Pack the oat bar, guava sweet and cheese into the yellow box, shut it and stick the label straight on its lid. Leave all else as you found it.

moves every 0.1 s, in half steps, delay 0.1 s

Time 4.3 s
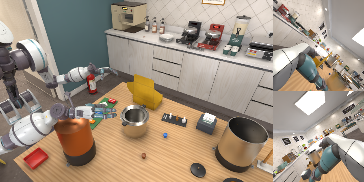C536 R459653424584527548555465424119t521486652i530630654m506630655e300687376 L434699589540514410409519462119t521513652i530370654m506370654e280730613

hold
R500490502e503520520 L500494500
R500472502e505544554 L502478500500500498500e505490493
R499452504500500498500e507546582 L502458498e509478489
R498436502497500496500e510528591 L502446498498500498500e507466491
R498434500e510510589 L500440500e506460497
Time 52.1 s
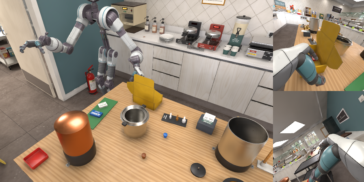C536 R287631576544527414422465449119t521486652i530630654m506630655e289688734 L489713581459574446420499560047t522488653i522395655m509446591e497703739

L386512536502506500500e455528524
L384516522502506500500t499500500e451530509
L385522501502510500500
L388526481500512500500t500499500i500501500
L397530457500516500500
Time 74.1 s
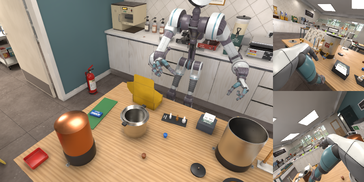C536 R551631483547527416423465446119t521486652i530630654m506630655e548688640 L696704519434566465465514593044t522487653i522398655m509446593e768691667

B495515500
B495514500
B496513500
B497511500
B497510500
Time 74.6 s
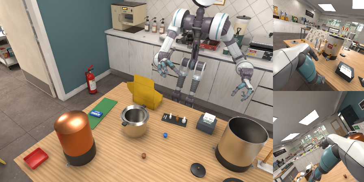C536 R558631481547527416423465446119t521486652i530630654m506630655e555688638 L704704517434566465465514593044t522487653i522398655m509446593e775691665

B497509500
B498507501
B498505501
B499504500
B499503500
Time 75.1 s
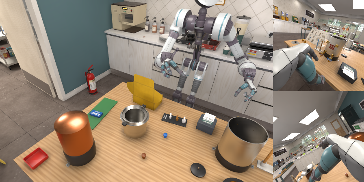C536 R562631479547527416423465446119t521486652i530630654m506630655e559688637 L708704515434566465465514593044t522487653i522398655m509446593e779691664

hold
hold
hold
hold
Lt500501500i500497500m499500502
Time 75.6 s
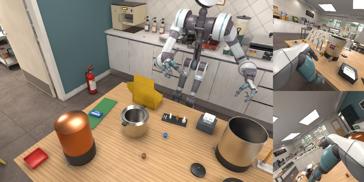C536 R563631479547527416423465446119t521486652i530630654m506630655e559688637 L708704515434566465465514593044t522487653i522398655m509446593e779691664

Lt500508501i502489501m499499517
Lt500517501i505480501m498477546
Lt501518500i506479499m497440556
Lt500519498i506487499m498429541
Li504491498m499445516
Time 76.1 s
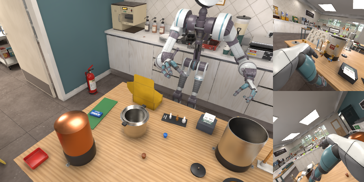C536 R563631479547527416423465446119t521486652i530630654m506630655e559688637 L708704515434566465465514593101t522506653i528375655m506395653e779691664

Lm500478501
Lm500492499
Lm500497500
Rt500501500i500499500m500499500 Lt500499500i500501500m500498500
R495502505 L494498499500502500500
